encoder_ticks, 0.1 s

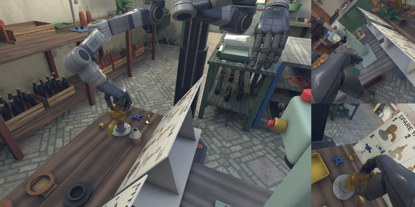R joints 25 77 -85 45 114 -92 -103, 544 -138 126, 0 1 -100, -52 85 1, 32, tips 16 23 124, 23 71 125, 6 70 125, -10 43 56, -22 42 51. L joints -37 104 60 115 -79 -103 -76, 423 293 374, 0 0 -100, -100 0 0, 96, tips 15 12 123, 21 -106 124, 4 -106 125, -13 -107 122, -28 -104 102. Torso joints 616. Base. Camera 1022 225 546, -76 -32 -56, -41 91 4
2328,2927,1083,2556,3346,999,878,32,16,23,124,23,71,125,6,70,125,-10,43,56,-22,42,51,1632,3235,2736,3353,1154,874,1189,96,15,12,123,21,-106,124,4,-106,125,-13,-107,122,-28,-104,102,616,0,0,2048

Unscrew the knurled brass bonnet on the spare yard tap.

2318,2931,1082,2547,3343,986,862,17,17,51,115,22,57,121,6,57,120,-10,44,56,-21,42,51,1632,3236,2735,3354,1153,873,1188,96,15,12,123,21,-106,124,4,-106,125,-13,-107,122,-28,-104,102,617,0,0,2048
